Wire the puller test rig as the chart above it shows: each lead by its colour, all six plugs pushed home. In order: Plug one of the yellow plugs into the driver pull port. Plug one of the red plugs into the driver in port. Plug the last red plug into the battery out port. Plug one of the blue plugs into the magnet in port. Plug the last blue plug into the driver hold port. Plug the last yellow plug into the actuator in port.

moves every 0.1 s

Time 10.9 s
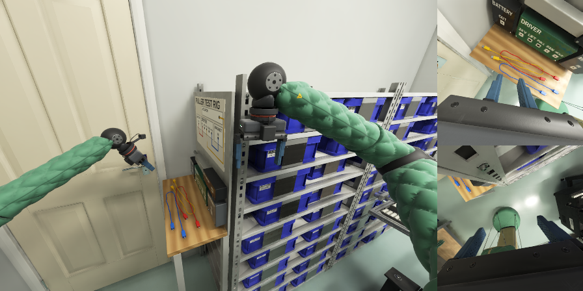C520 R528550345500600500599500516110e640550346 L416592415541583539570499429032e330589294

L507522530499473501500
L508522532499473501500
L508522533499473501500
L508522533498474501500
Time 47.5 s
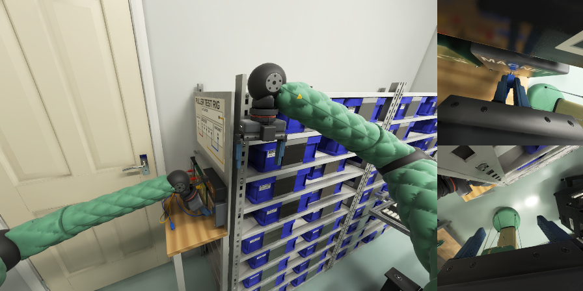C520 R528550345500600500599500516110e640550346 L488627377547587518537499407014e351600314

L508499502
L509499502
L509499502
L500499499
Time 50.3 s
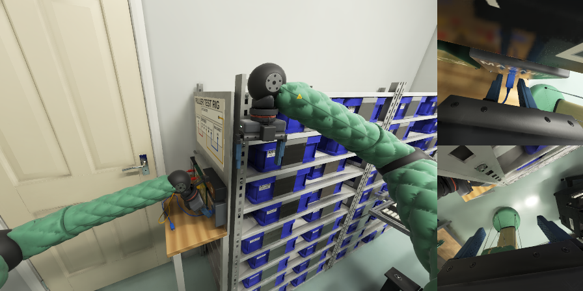C520 R528550345500600500599500516110e640550346 L488627377547587518537499407032e351601314

L498496498
L490488494
L482480492500502500500
L477480492500510500500
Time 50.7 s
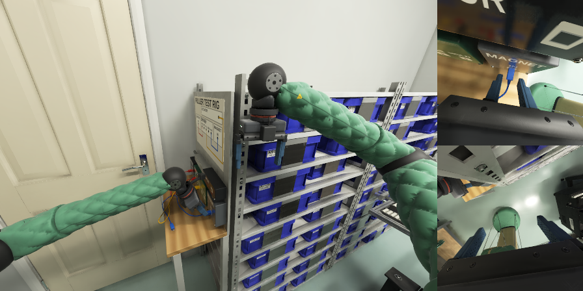C520 R528550345500600500599500516110e640550346 L484622375547587517534500406032e348598312

L476485494500519500500
L478492497500524500500
L481497499500525500500
L483499499500525500500
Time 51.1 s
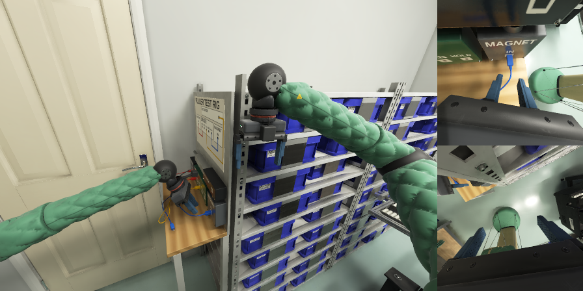C520 R528550345500600500599500516110e640550346 L475619375550587500501500400032e343596309

L481499498500526500500
L479498498501526500500
L478498499501526501500e503498504
L476498499500526501500e504496506
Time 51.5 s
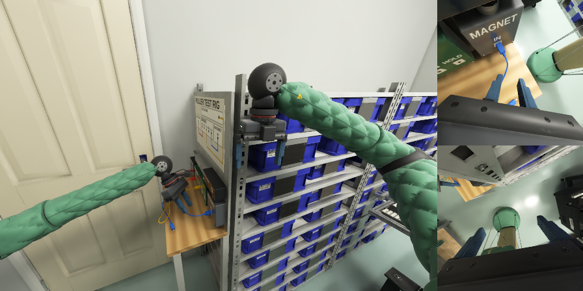C520 R528550345500600500599500516110e640550346 L466619375546587482463501407032e343595308

L476499500500526500500e505497506
L475499500500526500500
L475498500500526501500
L475500500500525501500
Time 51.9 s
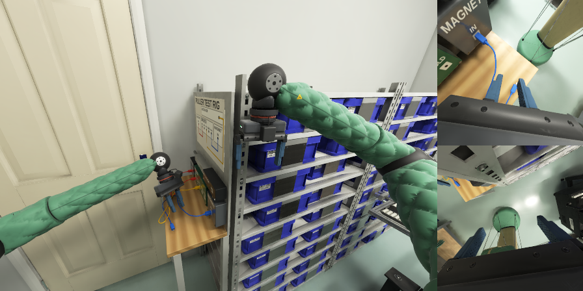C520 R528551345500600500599500516110e640551346 L455619375536587466431500428032e344594309

L476503501500525501500
L479513500500522500500
L483523500500519500500e506504505
L488527499501514501500e504498505
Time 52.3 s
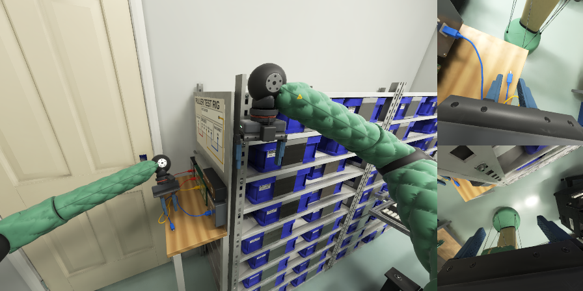C520 R528550345500600500599500516110e640550346 L447626375524587456412500452032e345594311

L492523500501510501500e502492505
L496512499e502494504
L499503499500501500500
hold
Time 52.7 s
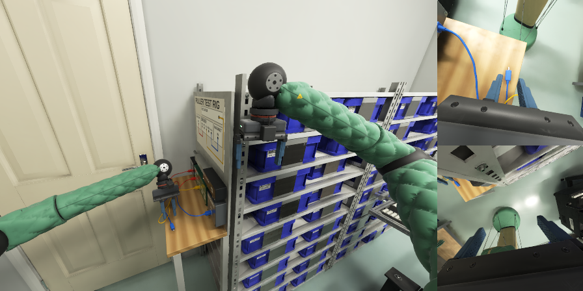C520 R528550344500600500599500516110e640550346 L446631376521587455409500458032e345591311

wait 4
L501498499
hold
hold
L500500499
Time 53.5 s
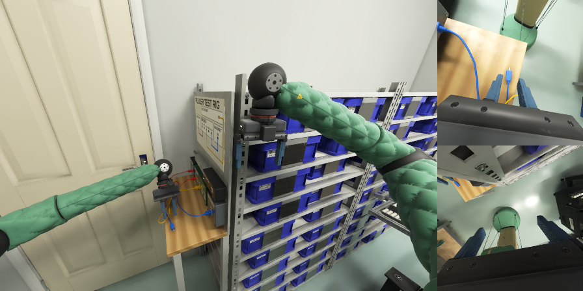C520 R528550345500600500599500516110e640550346 L446631376521587455409500458032e345591311

L501505497500496500500
L502512494500492500500
L502518493500491500500
L502520493500492500500
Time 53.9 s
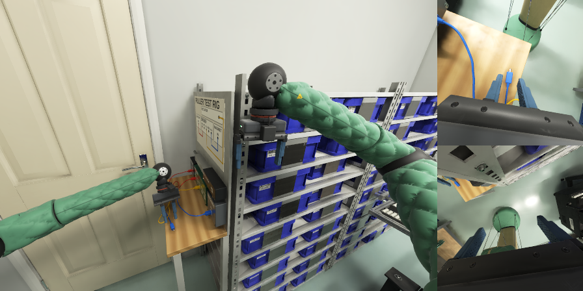C520 R528550345500600500599500516110e640550346 L447636374524587457413500450032e343594309

L502518494
L502513496501498500500
L501507497
hold
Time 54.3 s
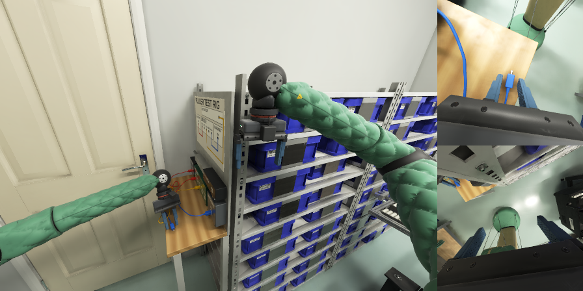C520 R528550345500600500599500516110e640550346 L448642373526587459416500446032e343598307

hold
L500498499500500500468
hold
hold
hold
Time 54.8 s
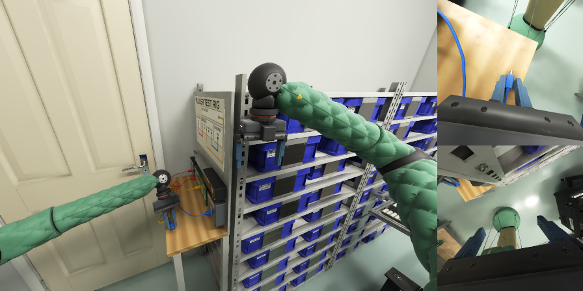C520 R528550345500600500599500516110e640550346 L448643373526587459416500446019e343598307

hold
hold
hold
hold
L503485501e505494508
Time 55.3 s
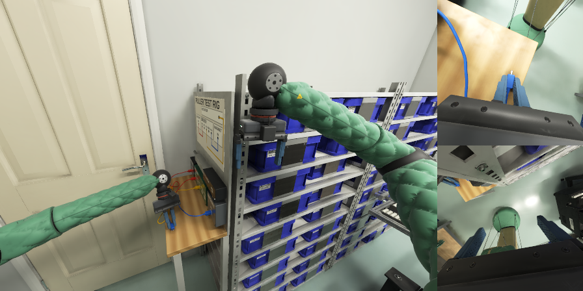C520 R528550345500600500599500516110e640550346 L448643373526587459416500446014e343598307

L508471503500499500500e507488512
L513464507500492500500
L517467510500485500500
L518477512500478499500
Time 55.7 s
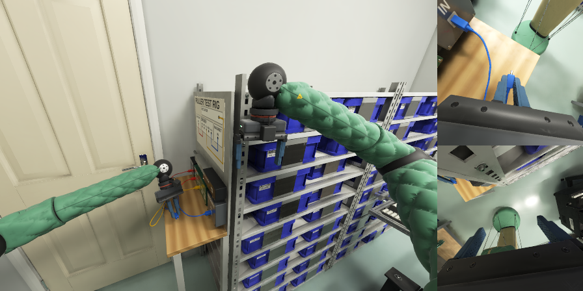C520 R528550345500600500599500516110e640550346 L454629376532587463425500434014e344592310

L517488514500474499500
L514495514500472499500e500503499
L513497514500473499500e499500499
L512497515501472500500
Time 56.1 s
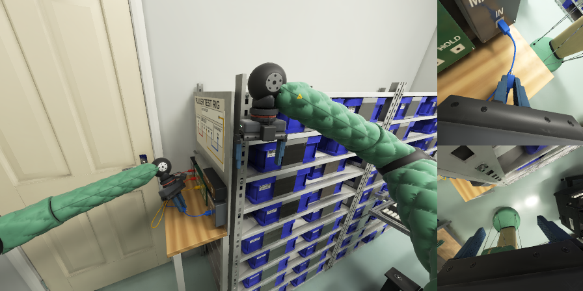C520 R528550345500600500599500516110e640550346 L460627383545587478457500410014e343592310

L510497515501472500500
L510498514500472499500
L509499514500473499500
L508499515500473500500
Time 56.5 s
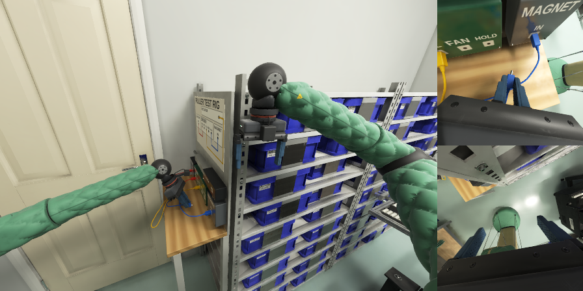C520 R528550345500600500599500516110e640550346 L464627389550587496492500400014e342593308

L509498515501473500500
L513498515501475500500e507499508
L517499516500478500500e512499513
L521498515500484500500e517501517
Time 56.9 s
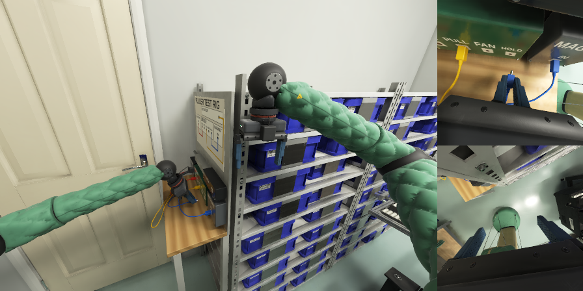C520 R528550345500600500599500516110e640550346 L470627397547587515531500405014e344592311

L521498513500490500500e519502518
L514498508501495500500
hold
hold
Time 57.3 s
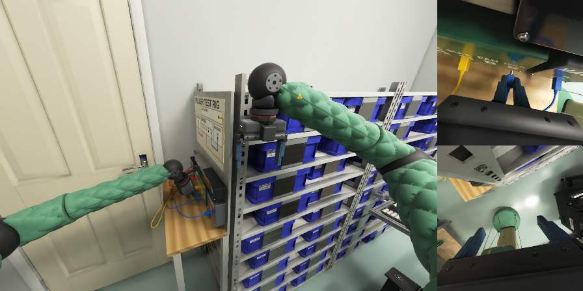C520 R528550344500600500599500516110e640550346 L475627400546587519537500407014e348591315

hold
hold
L500499499
L502499500
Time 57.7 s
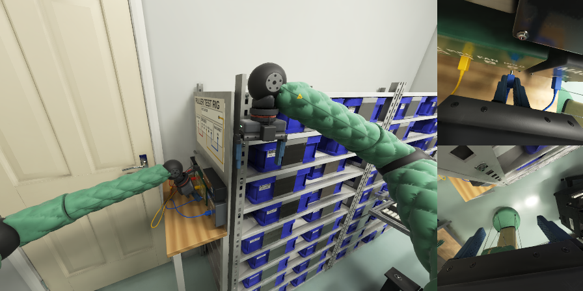C520 R528550345500600500599500516110e640550346 L476627400546587519537500407014e349592315

L503499500499499500500
L504499501
L505498501
L505498501
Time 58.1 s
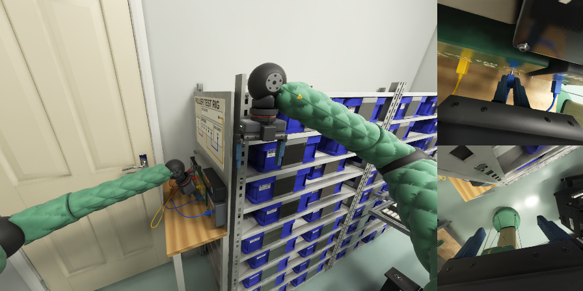C520 R528550345500600500599500516110e640550346 L477627401546587518538499407014e350592317

L505498501
L506498501501500499500
L507498502
L508498502
